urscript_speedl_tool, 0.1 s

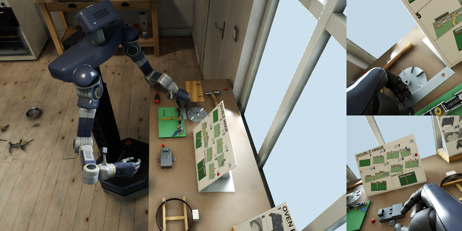R -189 1038 658, 24 57 78, 96 0 -30, 9, tips 15 30 124, 15 64 125, 6 43 74, -10 41 66, -21 40 59. L 62 1127 1117, 0 100 1, -100 0 -5, 15, tips 16 -31 124, 24 -62 125, 6 -61 125, -10 -43 56, -22 -42 51. Base. Camera 2077, 0 74 68, 100 0 0

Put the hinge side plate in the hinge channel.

speedl(in_tool([-0.004, 0.001, -0.002, 0.00, 0.00, 0.00]), a=5) # right
rq_move(231) # right
set_thumb([0.000, 0.000, 0.000]) # right
set_index([0.000, 0.000, 0.000]) # right
set_middle([0.000, 0.000, 0.000]) # right
set_ring([0.000, 0.000, 0.000]) # right
set_little([0.000, 0.000, 0.000]) # right
speedl(in_tool([0.103, 0.051, 0.102, 0.00, 0.00, 0.00]), a=5) # left
rq_move(254) # left
set_thumb([0.000, 0.000, 0.000]) # left
set_index([0.000, 0.000, 0.000]) # left
set_middle([0.000, 0.000, 0.000]) # left
set_ring([0.000, 0.000, 0.000]) # left
set_little([0.000, 0.000, 0.000]) # left
set_base([0.000, 0.000, 0.00])
